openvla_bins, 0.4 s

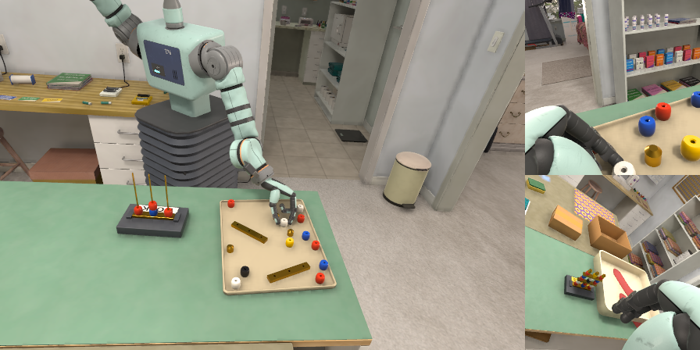R -506 -473 786, -9 84 53, -56 40 -73, 81, tips 13 -10 103, 18 89 104, 3 90 105. L 56 117 799, 1 99 -13, -99 -1 -14, 9, tips 13 -24 105, 13 -54 106, 6 -37 62. Base. Camera 536, 9 -84 -53

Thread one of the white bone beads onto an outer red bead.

128 128 128 128 128 128 255 128 128 128 128 128 128 128 128 128 128 126 127 128 128 128 0 128 124 126 129 132 126 128 128 125 128 128 128
